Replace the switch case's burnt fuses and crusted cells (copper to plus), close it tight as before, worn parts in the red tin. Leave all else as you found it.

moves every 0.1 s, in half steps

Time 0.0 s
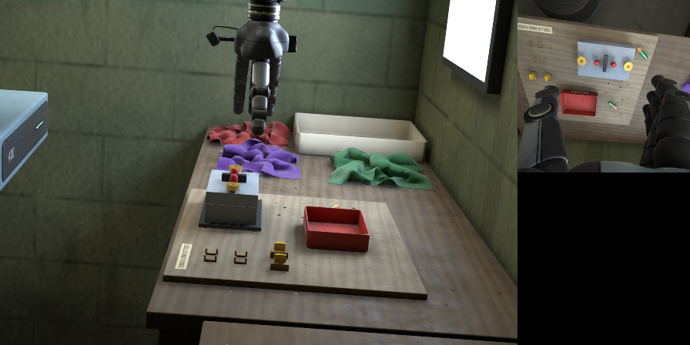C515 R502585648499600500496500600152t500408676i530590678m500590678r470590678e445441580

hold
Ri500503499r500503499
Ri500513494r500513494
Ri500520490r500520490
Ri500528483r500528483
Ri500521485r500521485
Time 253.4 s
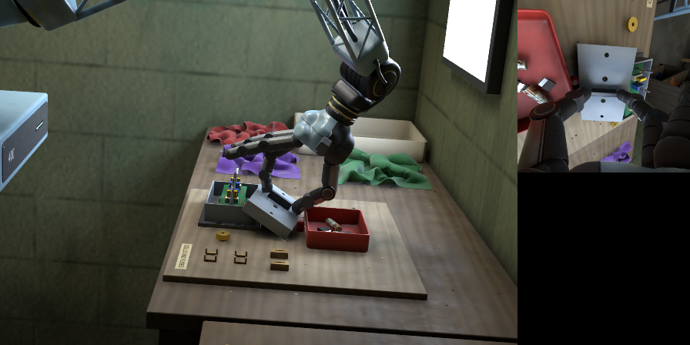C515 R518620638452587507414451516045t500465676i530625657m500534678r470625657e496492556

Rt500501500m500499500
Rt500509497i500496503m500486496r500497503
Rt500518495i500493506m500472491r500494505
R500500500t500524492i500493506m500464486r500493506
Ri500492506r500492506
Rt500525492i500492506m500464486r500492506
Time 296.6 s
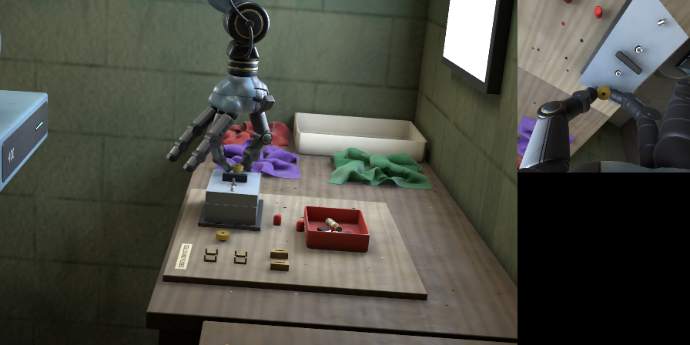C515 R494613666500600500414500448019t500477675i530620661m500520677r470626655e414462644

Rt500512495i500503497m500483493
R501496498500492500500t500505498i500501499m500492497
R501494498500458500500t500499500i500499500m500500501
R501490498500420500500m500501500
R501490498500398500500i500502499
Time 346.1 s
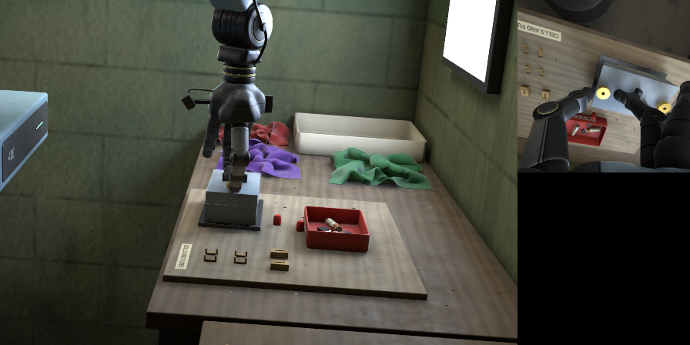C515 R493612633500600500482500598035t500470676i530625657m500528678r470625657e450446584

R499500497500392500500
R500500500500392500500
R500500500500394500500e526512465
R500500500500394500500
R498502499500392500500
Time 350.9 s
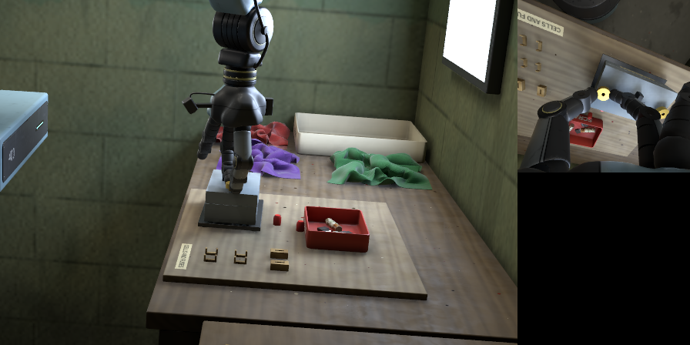C515 R493613633500600500483500598018t500477675i530627655m500519677r470625656e451446585

R498500499500612500500
R498500499500614500500
R498498499500614500500
R498498499502612501500
R497500501502612501500
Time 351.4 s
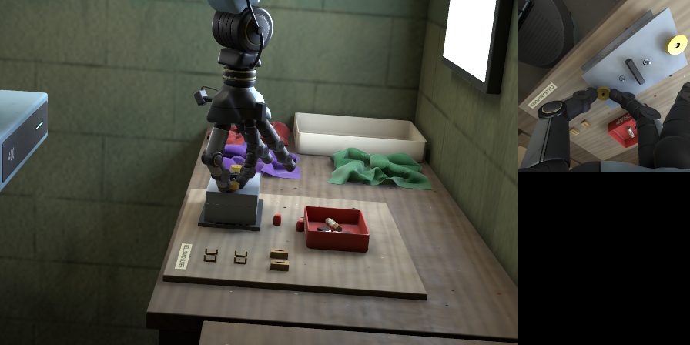C515 R493613632500600500575500566018t500478675i530627655m500519677r470625656e444445595

R497500501499612502500
R497500501499612502500
R497500501500612500500
R498498499500612500500
R497500501500612500500e466506547
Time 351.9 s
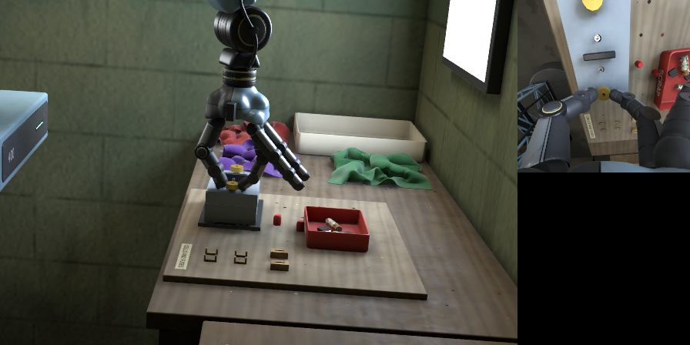C515 R493613632500600500596500471018t500478675i530627655m500519677r470625656e437445606

R497500501500612500500
R497500501500612500500
R499500502500610500500
R499500502499608502500
R499500502499608502500
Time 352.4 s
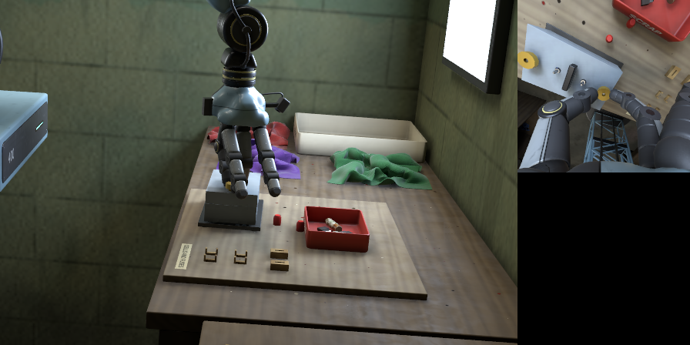C515 R493613632500600500526500404018t500478675i530627655m500519677r470625656e429448617

R499500502500608500500
R498500499500606500500
R498500499500606500500
R500500500500606500500
R498500499500606500500
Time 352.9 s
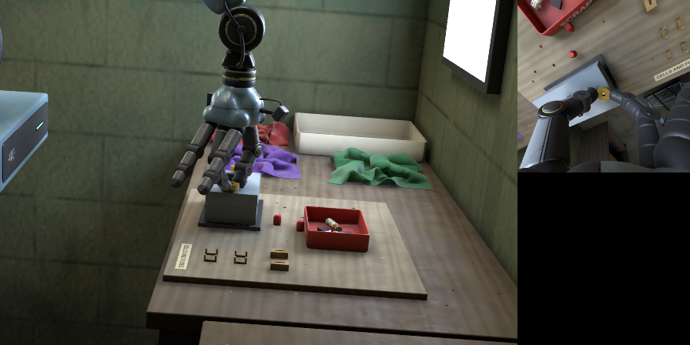C515 R493613632500600500435500424018t500478675i530627655m500519677r470625656e422452629

R500500500500600500500
R500500500500566500500
R500500500500526500500
hold
hold
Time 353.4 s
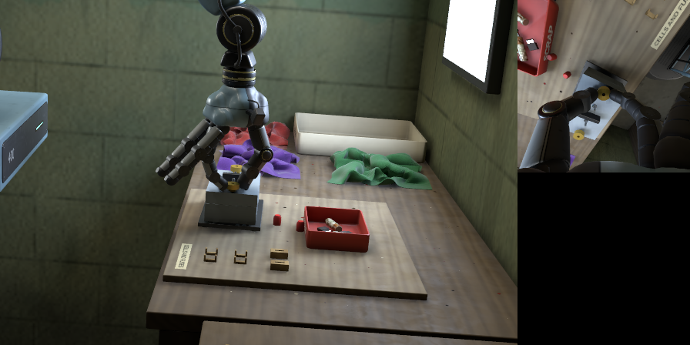C515 R493613632500600500407500463018t500478675i530627655m500519677r470625656e418455635

R500498500t500507498i500501499m500488496
R500496500500492500500t500501500i500501500m500499500r500501500
R498494499500456500500t500499500m500501500
R498490499500418500500e517478464
R501492498500396500500t500499499i500501500m500500499e523476455
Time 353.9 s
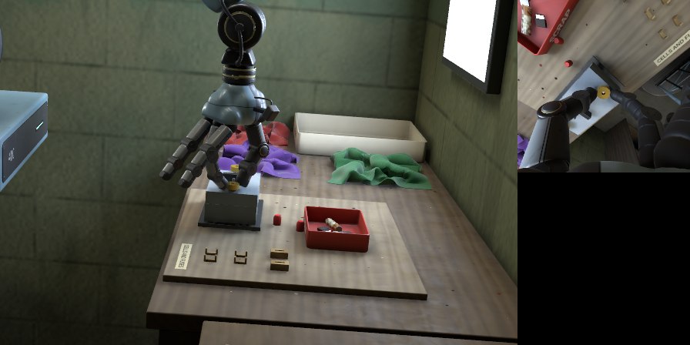C515 R493612632500600500428500430022t500476675i530627654m500522678r470626656e419452631

R500496500500392500500m500500499
R500500500500392500500t500496500m500504500
R500498500500392500500t500495501i500499502m500506501r500499501
R500498500500392500500t500495501i500498502
R500498500500392500500m500504500
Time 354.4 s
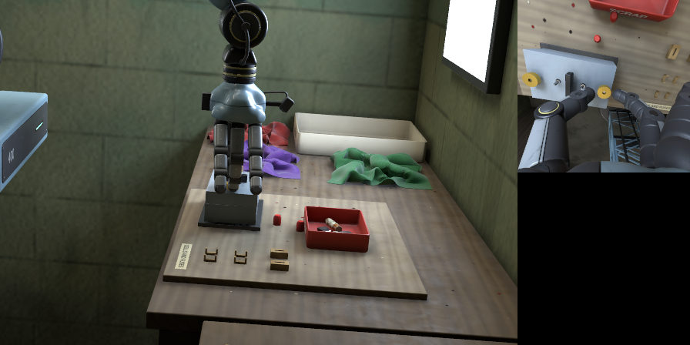C515 R493612633500600500518500402032t500472675i530625657m500527678r470625657e427448619

R500500500500392500500m500502500
R500500500501392498500t500498500i500502498
R500500500501390498500
R499500497500388500500
R501498498500388500500
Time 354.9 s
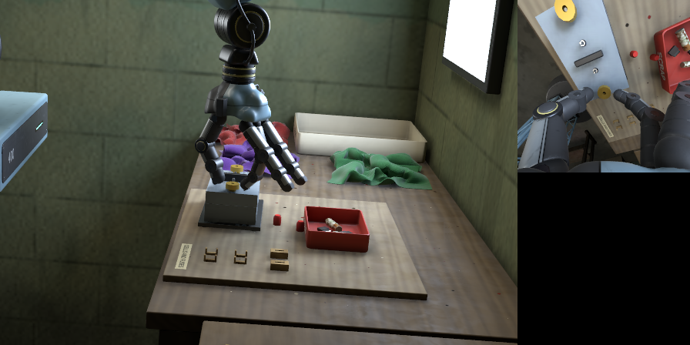C515 R493612632500600500593500463035t500470676i530623659m500528678r470625657e434445608

R500498500500388500500
R500500500500388500500
R500500500500388500500
R501500498500388500500
R499500497500388500500
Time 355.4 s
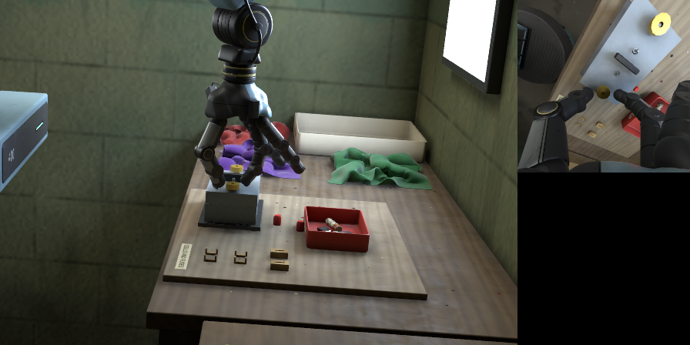C515 R493612633500600500580500559035t500470676i530623659m500528678r470625657e441444597

R498500499500388500500
R500500500498388499500
R500500500498388499500
R500500500500388500500
R501500498500388500500
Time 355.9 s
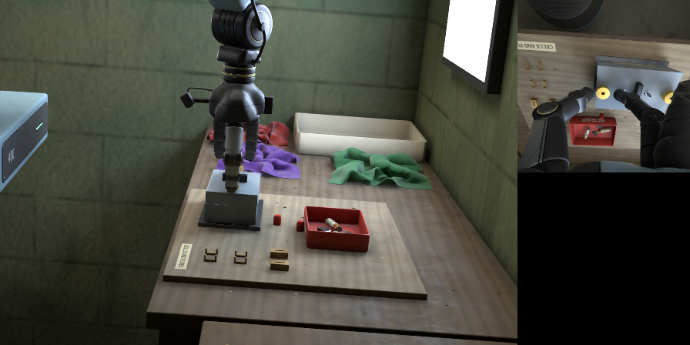C515 R493612633500600500491500600035t500470676i530623659m500528678r470625657e448445587

R501500498500388500500
R500500500500390500500
R500500500500392500500e528510463
R500500500500392500500
R500500500500392500500
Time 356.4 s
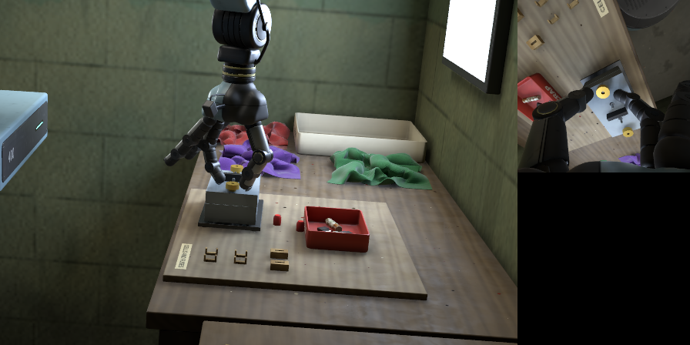C515 R493612633500600500412500547035t500470676i530623659m500528678r470625657e456448577

R501500498500392500500
R500500500500394500500
R498500499500396500500
R500504500500398500500
R501506498500398500500
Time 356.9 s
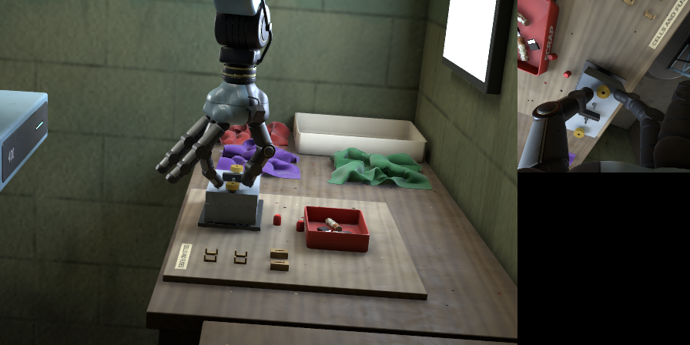C515 R493612633500600500411500455035t500470676i530623659m500528678r470625657e464453565

R500508500500404500500
R500510500500438500500
R500510500
hold
hold
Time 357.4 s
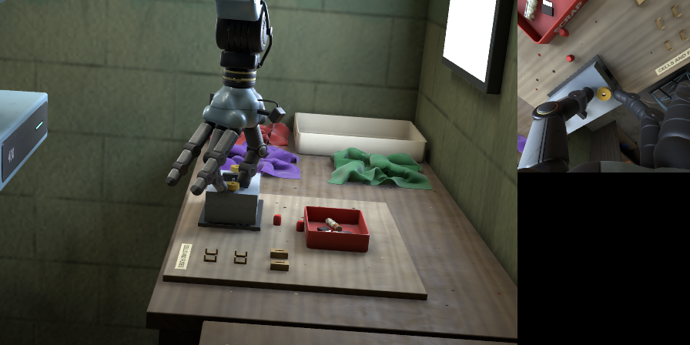C515 R493613633500600500433500426035t500470675i530623659m500528678r470625657e470457559

Rt500499501
hold
R498502499t500500501i500502498m500498500
R498498499t500504500m500495500
R498494499t500507500m500492500
R498496499500500500500t500510500i500502498m500495500
Rt500504500m500495500
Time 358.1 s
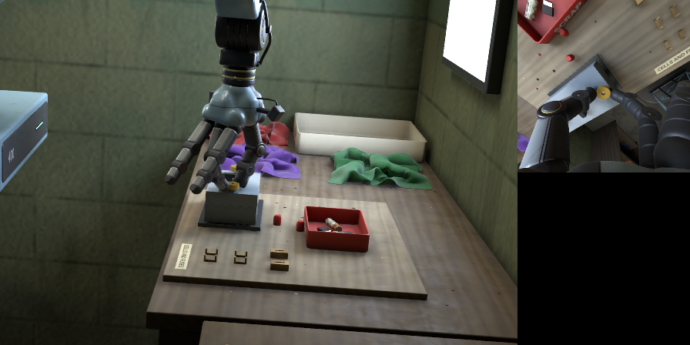C515 R492613633500600500433500426023t500476676i530622659m500522678r470625657e469457559

R500502500t500500499m500498500
Rt500504498i500501499m500491497r500498502
Rt500510496i500497502m500483493r500494505
Rt500513495i500494505m500479491r500492507
Rt500512496i500503497r500503497
Ri500503497r500504496
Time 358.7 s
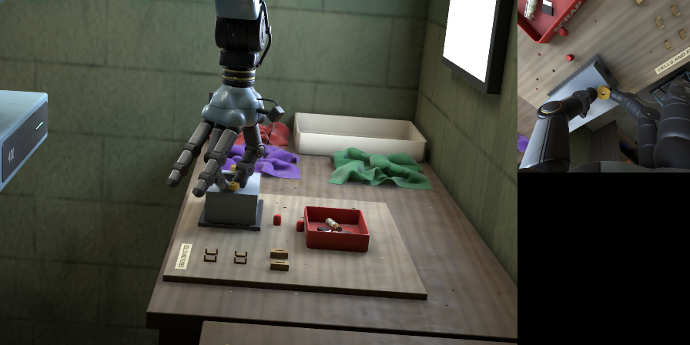C515 R492613633500600500433500426020t500477675i530616664m500520677r470621660e469457559

Ri500503498r500503497
Ri500503497r500503497
Ri500503498r500503497
Ri500503497r500503497
hold
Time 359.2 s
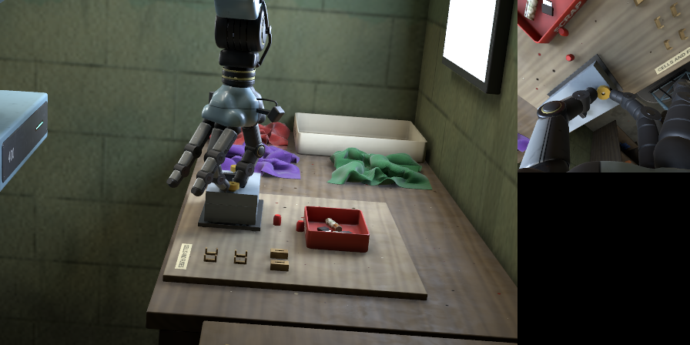C515 R492613633500600500433500426020t500477675i530619662m500520677r470619662e469457559

hold
hold
hold
R501500498500542500500
R501500498500584500500
R500500500500604500500
